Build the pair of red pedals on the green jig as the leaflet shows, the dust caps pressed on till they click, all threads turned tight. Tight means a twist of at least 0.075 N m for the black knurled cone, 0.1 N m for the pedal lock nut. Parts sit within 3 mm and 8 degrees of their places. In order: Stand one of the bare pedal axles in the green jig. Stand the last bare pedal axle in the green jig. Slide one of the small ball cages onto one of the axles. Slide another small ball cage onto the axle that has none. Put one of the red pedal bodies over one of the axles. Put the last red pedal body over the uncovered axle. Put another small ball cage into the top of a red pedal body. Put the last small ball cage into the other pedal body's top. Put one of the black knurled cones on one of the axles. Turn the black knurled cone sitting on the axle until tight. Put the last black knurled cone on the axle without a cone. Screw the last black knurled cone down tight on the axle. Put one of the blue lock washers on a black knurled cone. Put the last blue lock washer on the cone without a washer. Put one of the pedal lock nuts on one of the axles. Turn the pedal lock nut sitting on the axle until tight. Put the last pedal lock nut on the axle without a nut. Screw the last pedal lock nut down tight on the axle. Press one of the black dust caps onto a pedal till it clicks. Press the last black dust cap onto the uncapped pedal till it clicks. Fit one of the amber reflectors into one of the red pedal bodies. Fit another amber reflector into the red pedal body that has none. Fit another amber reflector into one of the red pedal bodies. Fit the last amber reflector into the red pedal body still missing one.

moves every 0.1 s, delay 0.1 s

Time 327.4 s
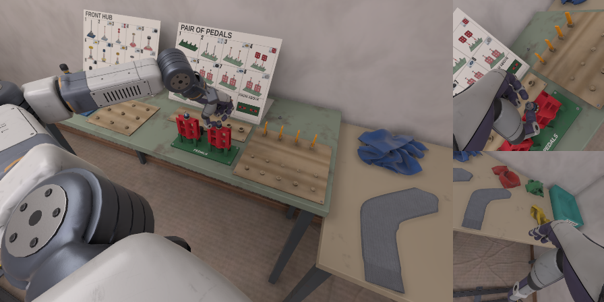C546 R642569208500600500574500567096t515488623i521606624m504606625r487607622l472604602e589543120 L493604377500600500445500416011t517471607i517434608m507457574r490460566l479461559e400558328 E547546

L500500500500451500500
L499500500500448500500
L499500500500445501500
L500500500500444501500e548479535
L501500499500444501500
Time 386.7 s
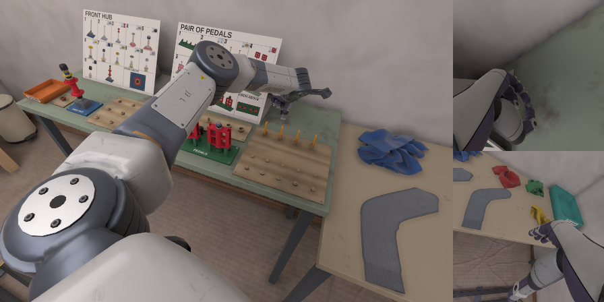C546 R642569208500600500574500567096t515488623i521606624m504606625r487607622l472604602e589543120 L552626419489599502489500401002t518466606i519442608m506456565r490459558l478459552e488549353 E547546

L488465474499502500500e463478506
L484464470500502500500e461479505
L482464468500502500500e462478502
L477468470500502500500e461480500
L470473473499502500500e457484498
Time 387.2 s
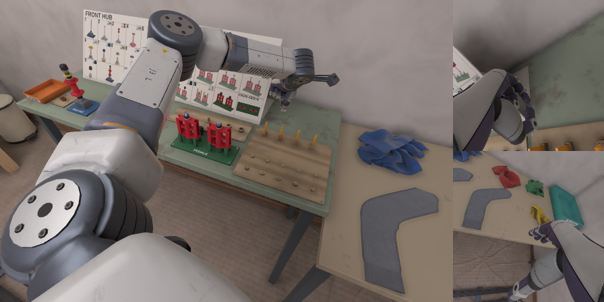C546 R642569208500600500574500567096t515488623i521606624m504606625r487607622l472604602e589543120 L544607404489599503486501401003t518466606i519442608m506455565r490459558l478458552e468537355 E547546

L461480479499502501500
L453487484499503501500
L449492489
L448495491499502500500
L448496492
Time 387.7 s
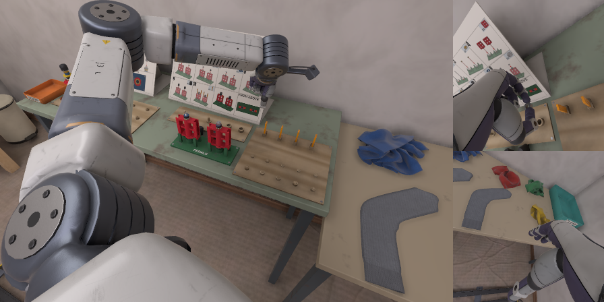C546 R642569208500600500574500567096t515488623i521606624m504606625r487607622l472604602e589543119 L523600397489599502482500402003t518466606i519442608m506455565r490459558l478458552e440538352 E547546

L448496492500502500500
L449496492
L448497492500502501500
L449497492
L449497492499502500500
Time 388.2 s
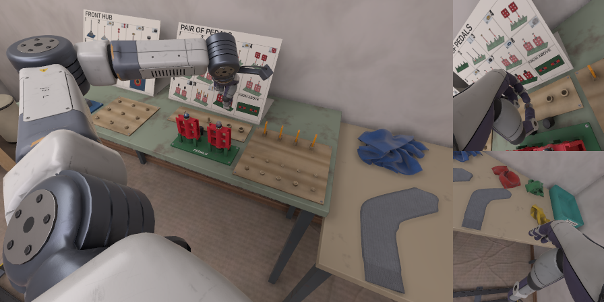C546 R642569208500600500574500567096t515488623i521606624m504606625r487607622l472604602e589543119 L492598392489599503479501402003t518466606i519442608m506455565r490459558l478458552e413551339 E547546

L449498492e464536465
L450499492500501501500e468537464
L459500493500501501500
L468501495500501501500
L483500497
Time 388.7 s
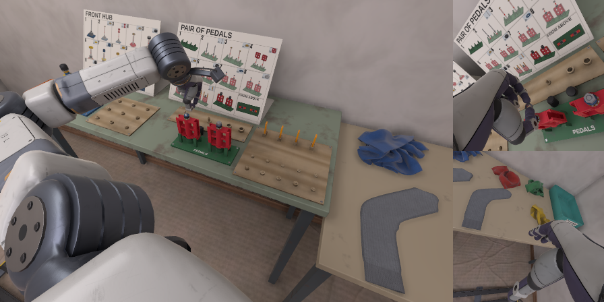C546 R642569208500600500574500567096t515488623i521606624m504606625r487607622l472604602e590543120 L470597388489599503477500403002t518466606i519443608m506455565r490459558l478458552e398567322 E547546

L495500499
hold
hold
L500501501498500493500
L499502501496500487500
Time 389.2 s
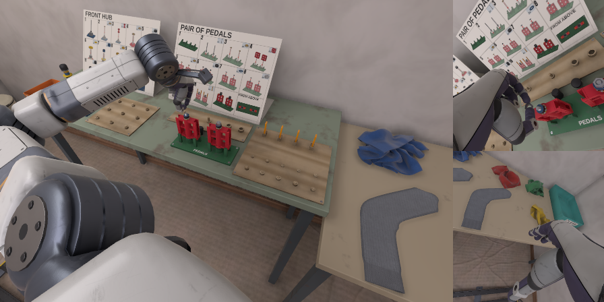C546 R642569208500600500574500567096t515488623i521606624m504606625r487607622l472604602e589543119 L467598388492600502476500403002t518466606i519443608m506455565r490459558l478458552e396569320 E547546

L498503501495500484500
L499504500495500484500
L499504500495500484500e496516486
L499504501495500484500e498518487
L499505501495500485500
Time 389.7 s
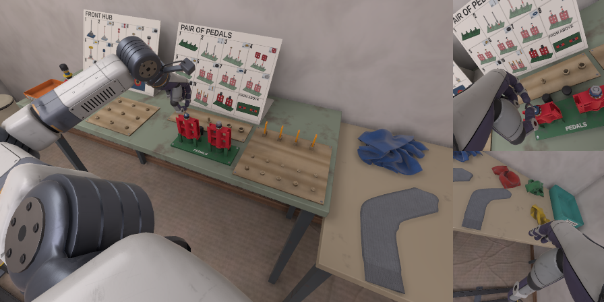C546 R642569208500600500574500567096t515488623i521606624m504606625r487607622l472604602e589543119 L468599388518598494476498403002t518466606i519443608m506455565r490459558l478458552e394576313 E547546

L499507500496500487500
L500508500498500492500
L500508500
L500506500
L500505500
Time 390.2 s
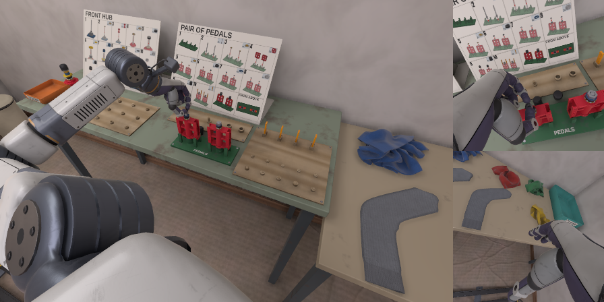C546 R642569208500600500574500567096t515488623i521606624m504606625r487607622l472604602e589543119 L468603388533594489476497403002t518466606i519443608m506455565r490459558l478458552e393580310 E547546

L500503500
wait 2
Lm500500499r500499500
Lt500499500i500501500m500500499
Lt500501500i500499500m500500501r500501500
Lt500504501i500497500m500500501r500501500
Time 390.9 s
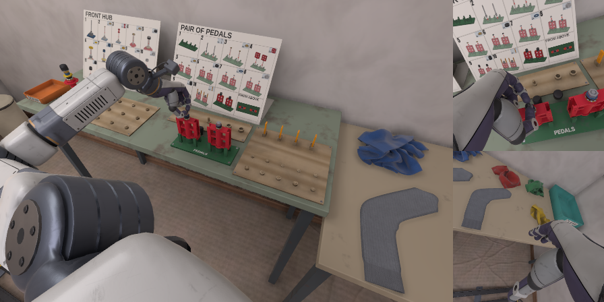C546 R642569208500600500574500567096t515488623i521606624m504606625r487607622l472604602e589543120 L468603388533594489476498403003t518467606i519443608m507455565r490458558l478458552e393580310 E547546

Lt500506501i500494500
Lt500506500i499493500m500501504r500500503l500501501
Lt500502499m500501505r500500504l501503503
Lt499499499m500500506r500501503l501502504
Lm500500505r500500502l501502503
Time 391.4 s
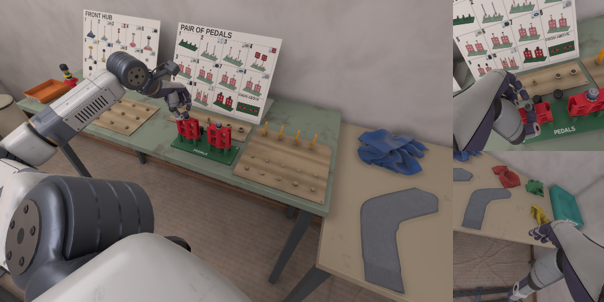C546 R642569208500600500574500567096t515488623i521606624m504606625r487607622l472604602e589543120 L468604388533594489476497403012t518472606i518435608m506456570r490459561l479461555e393580309 E547546

Lr500500502l500499504
Lr500500502l500500503
Lm500500501r500500502l500500503
Lr500500502
Lr500500502
hold
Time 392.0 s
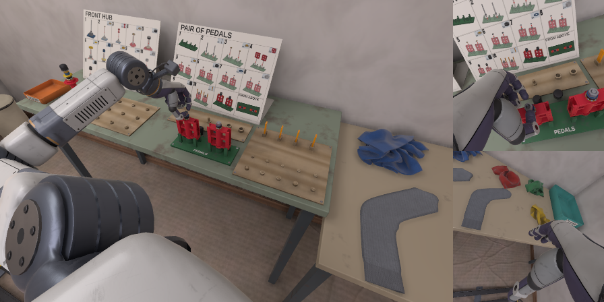C546 R642569208500600500574500567096t515488623i521606624m504606625r487607622l472604602e589543120 L468604388533594489476497403011t517471606i518435608m506456574r490459565l479461559e393580309 E547546

L500500500500500501500r500500501
L500500500502500506500
L501500500504500512500
L501499499505500515500e502489511
L502499499505500515500
L501500499505500515500
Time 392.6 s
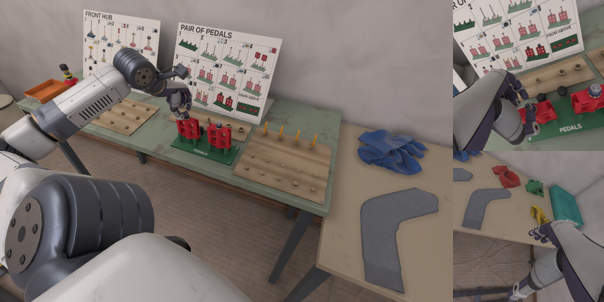C546 R642569208500600500574500567096t515488623i521606624m504606625r487607622l472604602e589543120 L468603388516599495476499403011t517471606i518435608m506456574r490459566l479461559e394575314 E547546

L501501500504497514500
L500500499502481509500
L500500499500464504500e512482524
L500500499500455501500
L500499500500453500500
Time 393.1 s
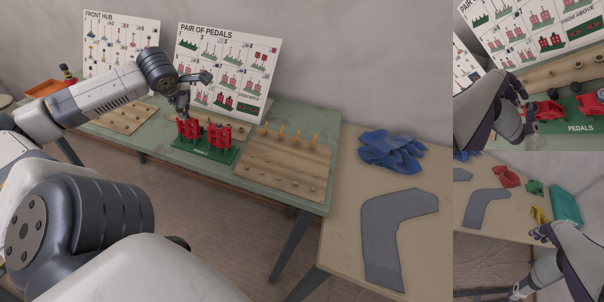C546 R642569208500600500574500567096t515488623i521606624m504606625r487607622l472604602e589543120 L467604388500600500519500402011t517471606i518435608m506456574r490459566l479461559e399566324 E547546

L500500499500452500500
L500500499499454500500t500495500i500505500
L500500499499467501500
L500500500499481501500i500505500
L500501500499492500500i500505500
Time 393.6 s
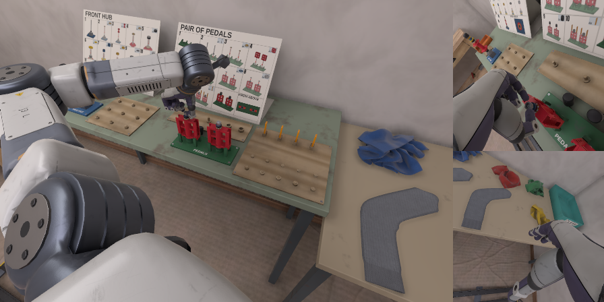C546 R642569208500600500574500567096t515488623i521606624m504606625r487607622l472604602e589543119 L467604387500600500574500433005t517467606i518439608m507456574r490459566l479461559e410553337 E547546

L500500500500497500500i500505500
Lt500503500i500501500
Lt501490494i502510493m500500499r500500499l500500499
L500500500500503500500t504478486i505520485m500500497r500500497l500500497
L500501500499521500500t505471479i507526477l501500497
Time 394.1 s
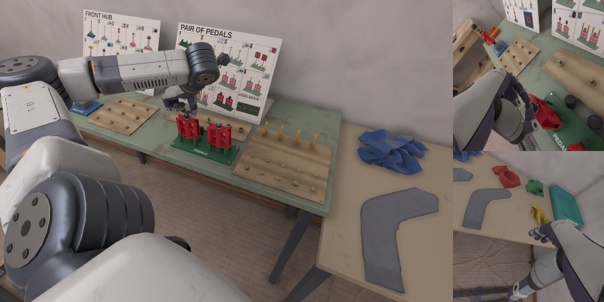C546 R642569208500600500574500567096t515488623i521606624m504606625r487607622l472604602e589543119 L467604387500600500576500436002t517466606i518442607m507456573r490459564l479461558e411553338 E547546

L500501501499542499500m500500497r500500497
L499501501500554499500t503470478i507528476m500500497r500500497l501499497
L499502501501556500500m500500497
L500502501501556500500t503471477i507529475m500500497r500500497
L500503501500555500500m500500497r499500497l500500498e478509467
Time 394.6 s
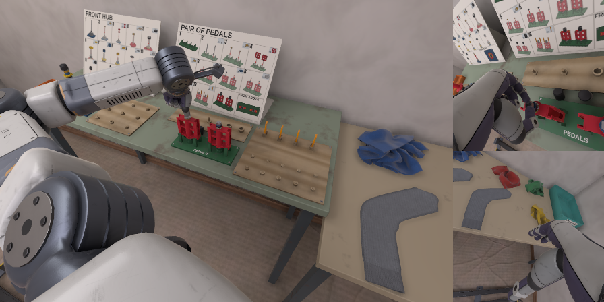C546 R642569208500600500574500567096t515488623i521606624m504606625r487607622l472604602e590543120 L468603388500600499508499400001t519464606i518441608m507456569r491460560l479460554e396565321 E547546

L500503501501552499500e484495476
L500503501501548499500i507530474m500500497r500499498l500499498e489485486
L500503501500546499500
L501503501500545499500
L501503501500545499500m500499498r499499499l500499499
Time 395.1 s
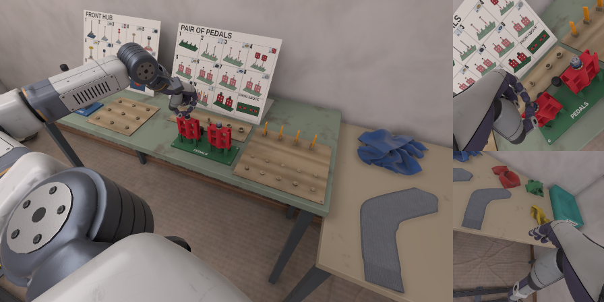C546 R642569208500600500574500567096t515488623i521606624m504606625r487607622l472604602e589543120 L468604388500600500422500438001t519464606i518441608m507456564r490459557l479459552e392561316 E547546

L501503501500548500500e513499520
L501503501500552500500
L502503500499555500500t503472478r500499499
L502503500499556500500
L501503499499557500500
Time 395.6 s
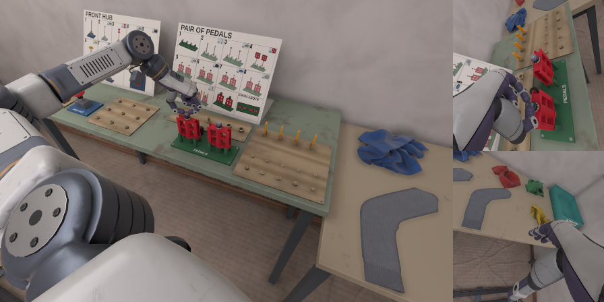C546 R642569208500600500574500567096t515488623i521606624m504606625r487607622l472604602e589543120 L469604388500600500404499526001t519464606i518441608m507455563r490458556l478458551e403557330 E547546

L501503499499557500500
L501503499499557500500
L500503499500557500500
L500503499500556500500e537487522
L500503499499557501500
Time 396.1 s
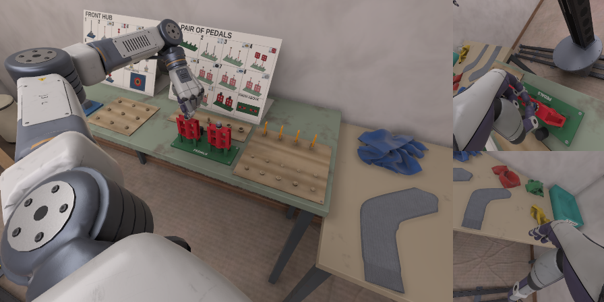C546 R642569208500600500574500567096t515488623i521606624m504606625r487607622l472604602e589543120 L469604387501600501472499596001t519464606i519441608m507455563r490457556l478458551e422549346 E547546

L499503499499558501500e528487513
L499503499500557501500e520484508
L499502500500544501500e513484504
L499502500499526501500t502474482i506528477
L499502500499512500500t501487492i503515491
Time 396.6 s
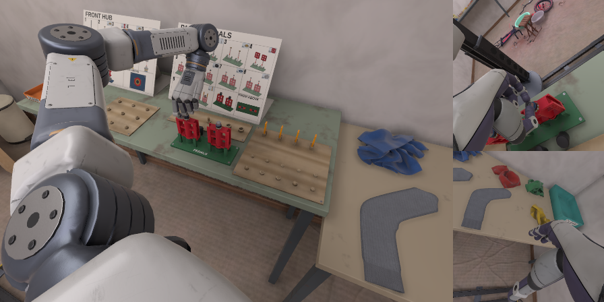C546 R642569208500600500574500567096t515488623i521606624m504606625r487607622l472604602e589543120 L468604387500600500550500587001t519464606i519441608m507455563r490457556l478458551e431542350 E547546

Lt500501500i500499500
L499502500500501500500t500502500i500497500
Lt500504500i500495500
Lt500508502i500493500m500501504r500502502l500501502
Lt499506501i499496500m500501506r500502506l500501503
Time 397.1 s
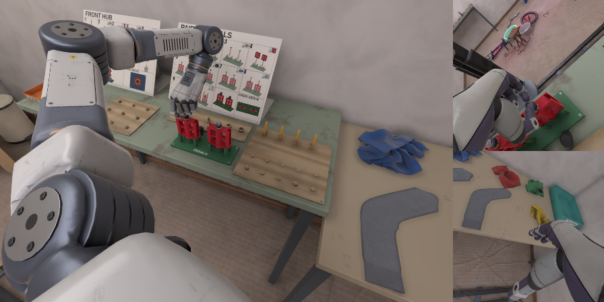C546 R642569208500600500574500567096t515488623i521606624m504606625r487607622l472604602e589543120 L468604387500600500556500583006t519467606i518438608m507455563r490457556l478458551e431542349 E547546

Lt499503500m500500506r500500505l501503504
Lm500500506r500500503l501501505
L501500501500484500500m500500505r500500502
L501501501500463500500m500500504r500500502l500500503e497500499
L500501501500450500500r500500502
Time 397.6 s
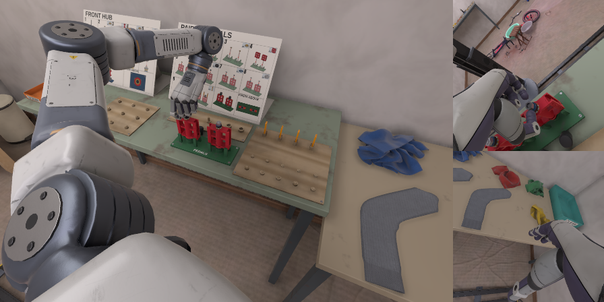C546 R642569208500600500574500567096t515488623i521606624m504606625r487607622l472604602e589543120 L468604387500600500542500591011t518472606i517434608m507456572r490459562l479461557e431542349 E547546

L500500501500447500500r500500502l500500502
L500500501500446500500r500500502
L500499501500446499500
L500499501500445499500m500500501r500501501
L499500501500446500500r500501501
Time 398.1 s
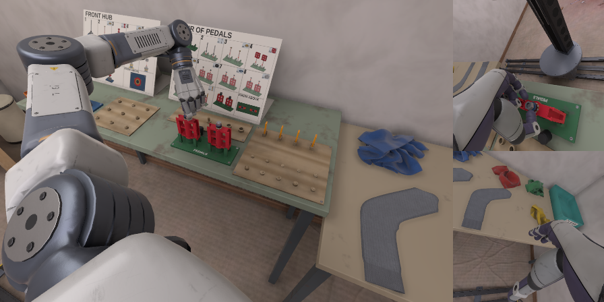C546 R642569208500600500574500567096t515488623i521606624m504606625r487607622l472604602e589543119 L469604388500600500448500586011t518472606i517434608m507456574r490459565l479461560e416549342 E547546

L499500501500445500500
L499500500500446499500
L499500500501446499500e467527464
L499500500501447500500
L500499500501448500500e478519468
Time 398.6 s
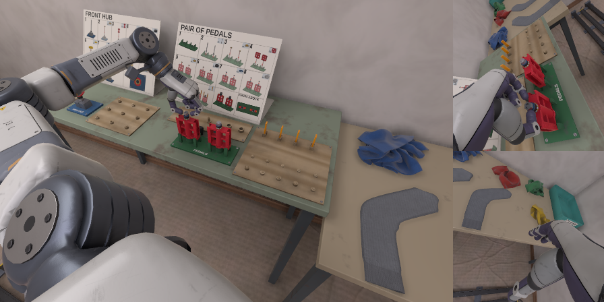C546 R642569208500600500574500567096t515488623i521606624m504606625r487607622l472604602e589543119 L468604388500600500400500503011t518472606i517434608m507456574r490460566l479461560e398562324 E547546

L499499500500450500500
L499499500500451499500e487507478
L499500500500452500500
L500500500500452500500e496499494
L500500499500453500500
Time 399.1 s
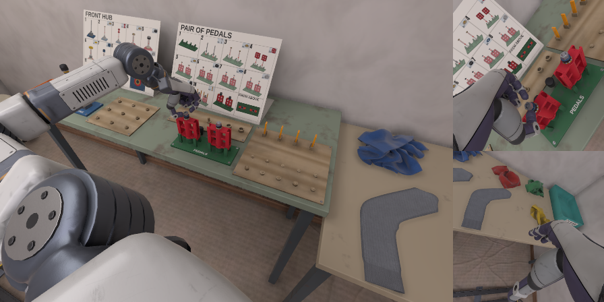C546 R642569208500600500574500567096t515488623i521606624m504606625r487607622l472604602e589543120 L468604388500600500436499423011t518472606i517434608m507456574r490460566l479461560e392565315 E547546

L500500500500452500500
L500500500500450500500e514491523
L499500500500447500500
L499500500500445500500
L500501499499445501500
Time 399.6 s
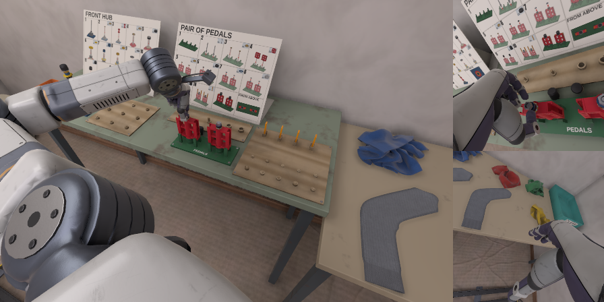C546 R642569208500600500574500567096t515488623i521606624m504606625r487607622l472604602e589543120 L467604388501600500521500402011t518472606i517434608m507456574r490460566l479461560e400559326 E547546

L500500499499446501500
L500500499499445501500
L500500499499450501500
L501500499498455501500e533484523
Re500501500 L501500500499462501500t500495500i501506500e528483517
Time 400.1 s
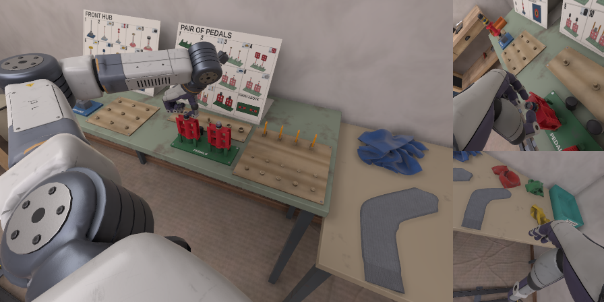C546 R642570208500600500574500567096t515488623i521606624m504606625r487607622l472604602e589543119 L468604387501600500594499467011t518472606i517434608m507456574r490460566l479461560e417550342 E547546

L500500500499474501500
L499499500500485501500i501506500e510492505
Li501506500
Lt500499500i501506500
L500500500499500499500t500500499i500503498
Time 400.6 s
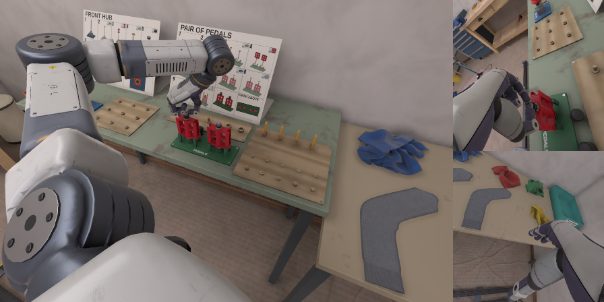C546 R642569208500600500574500567096t515488623i521606624m504606625r487607622l472604602e589543120 L468604387500600501600500493003t518467607i519442609m507456574r490460566l479461560e423546345 E547546

Lt502486492i503514490m500500498r500500498l500500498
L500500500500500500500t503475483i505522481m500500497r500500497
L500500500500508500500t504470478i507526477m500500497l501500497
L500501500500529500500m500500497r500500497
L499501501500546500500t504469476i507529475m500500497r500500497l501499498
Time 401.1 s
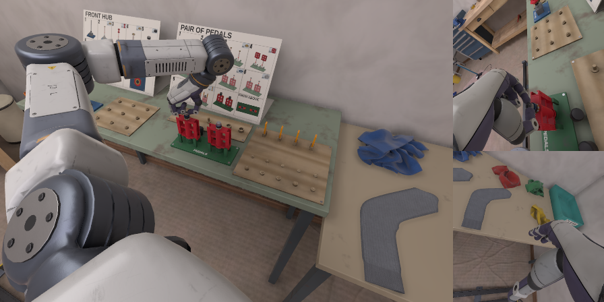C546 R642570208500600500574500567096t515488623i521606624m504606625r487607622l472604602e589543119 L468604387500600500599500484002t518466607i518443608m507456571r490460563l479461557e419547344 E547546

L499502500500553500500m500500497l501500498
L499502501500555500500i507530474m500500497r500500497l500500498
L499502501501555500500
L499502501501555500500m500500497r500499497l500500498e463532459
L500502501500555500500
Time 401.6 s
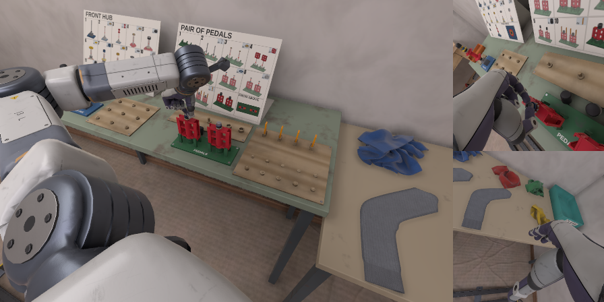C546 R642570208500600500574500567096t515488623i521606624m504606625r487607622l472604602e589543120 L467604388500600499543499410001t518465607i519442609m507456567r490460559l479460554e401560328 E547546

L500503502500554500500i507530473m500500497l500499498
L500503501501554499500e481517468
L500503501500552499500m500499498r499499499e486505477
L500503501500549499500e491491488
L501503501500546499500r500499499l500499499
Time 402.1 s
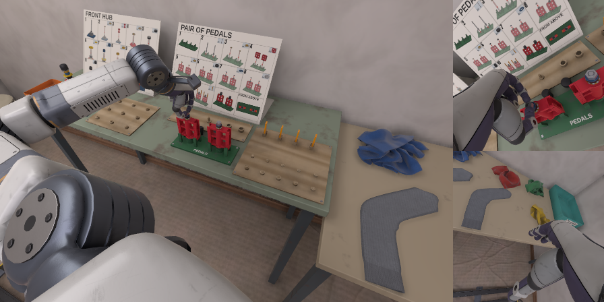C546 R642569208500600500574500567096t515488623i521606624m504606625r487607622l472604602e589543120 L468604388499600499451499413001t518465607i519442609m507455563r490459557l478459552e392565315 E547546

L501503501500546499500
L501502501500547499500e509500514
L501503501500549499500r499498499
L501503501500552500500
L501503500500554500500
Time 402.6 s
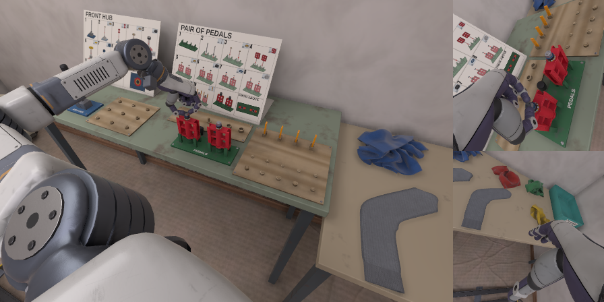C546 R642570208500600500574500567096t515488623i521606624m504606625r487607622l472604602e589543120 L468604388500600500402500481001t518465606i519441609m507455563r490457556l478458551e397562323 E547546

L502503499499555500500
L501502499499555500500
L501502499499555500500
L500502499499555500500
L500502499500555500500
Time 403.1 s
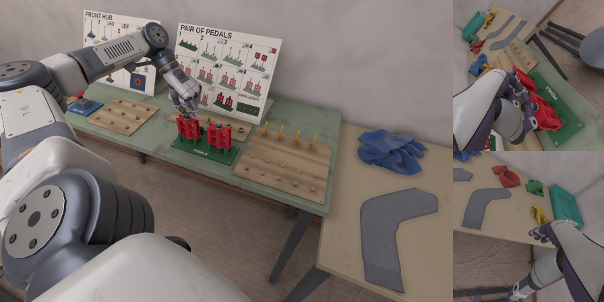C546 R642570208500600500574500567096t515488623i521606624m504606625r487607622l472604602e589543120 L469604388501600500437500578001t518465606i519441609m507455563r489457556l478458551e415551341 E547546

L500502499500555501500e538486523
L500502499500555501500
L500502499500554501500e526490513
L499502499499554501500e521488509
L499502499499545501500e514487505
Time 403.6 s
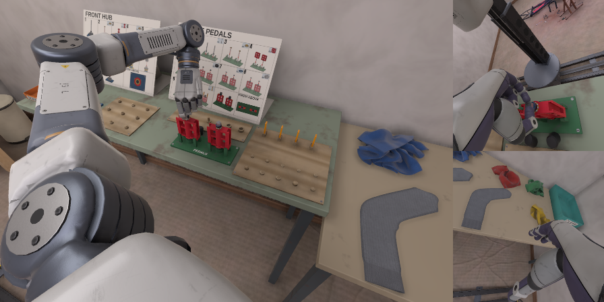C546 R642570208500600500574500567096t515488623i521606624m504606625r487607622l472604602e589543120 L469604387501600500531499595001t518465606i519441608m507455563r489457556l478458551e430545349 E547546

L499502500500529501500
L499502500500514501500t502483490i503518489
L499502500500505501500t500501500i500501500
Lt500502500i500498500
L500502501t500504500i499495500
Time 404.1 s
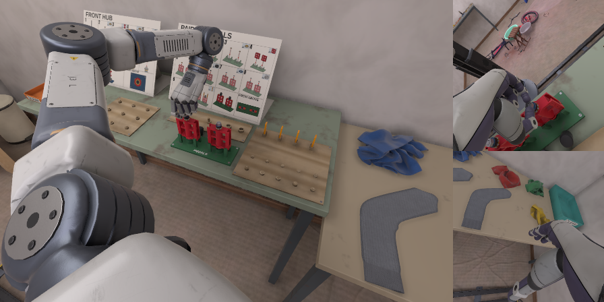C546 R642570208500600500574500567096t515488623i521606624m504606625r487607622l472604602e589543120 L468604387500600500556500583003t518466606i519441609m507455563r489457556l478458551e431543349 E547546

L500501501500500500500t500507500i499492499m500501503r500501502l500501501
Li499493499m500501507r501504504l500500503
Lt500503500i500497500m500502507r500501505l500501503
Lm499500506r500501503l501502506
L500500500500488500500t500499500i500501500m499500505r500499505e500499500
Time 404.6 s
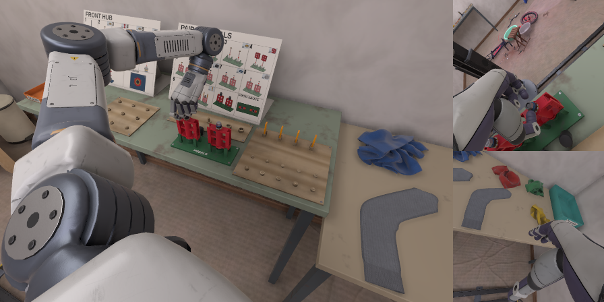C546 R642570208500600500574500567096t515488623i521606624m504606625r487607622l472604602e589543120 L468605387500600500556500583012t518472606i518434608m507457570r490459560l478459554e431543349 E547546

L501501500500467500500l500500503
L501500501500452500500m500500502l500500502
L500500501500447500500r500500502e482507492
L500500501500446499500
L500500501500446499500r500501501l501500501
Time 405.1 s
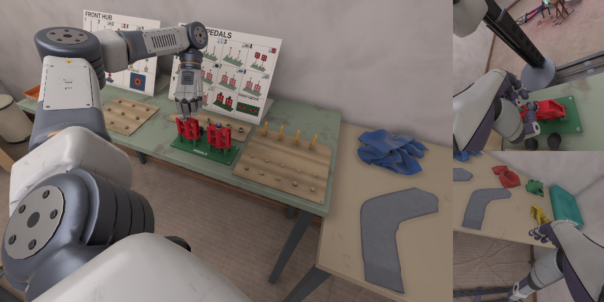C546 R642569208500600500574500567096t515488623i521606624m504606625r487607622l472604602e589543119 L469605387500600500489500599011t518471606i518434608m506457574r490459565l478461559e424545346 E547546

L499500501500446499500r500501501
L499500501500446500500
L499500501500446500500
L500499500500446499500
L500499500501446499500
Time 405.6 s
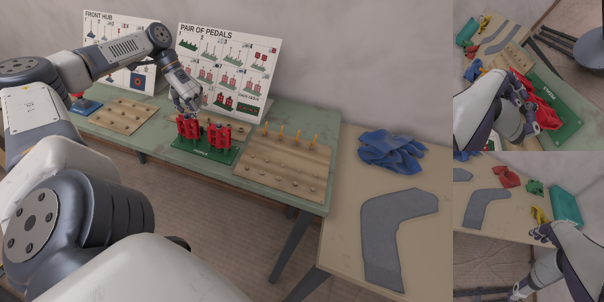C546 R642569208500600500574500567096t515488623i521606624m504606625r487607622l472604602e589543119 L469605388500600499407500536011t518471606i518434608m506457574r490460566l479461560e405557332 E547546

L499500500501446500500e471525464
L499500500500447500500
L499499500500450499500e481513471
L499499500501451500500
L500500500501451500500e491502485
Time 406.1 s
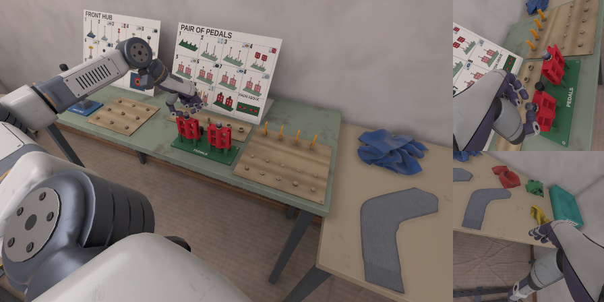C546 R642569208500600500574500567096t515488623i521606624m504606625r487607622l472604602e590543120 L468604388500600499412500453011t518471606i518434608m506457574r490460566l479461560e393564316 E547546

L500500499500452500500
L499500500500453500500e500498501
L500500500500453500500
L500500500500451500500
L499500500500448500500e520488530
